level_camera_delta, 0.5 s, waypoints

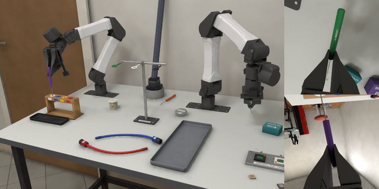R -447 363 1328, -14 36 -92, 99 2 -15, 11. L 417 487 1134, 4 99 12, 96 -1 -28, 11. Camera 1357, -2 34 94, 100 6 0

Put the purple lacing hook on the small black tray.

R503462488513493507495 L419490519507479517490
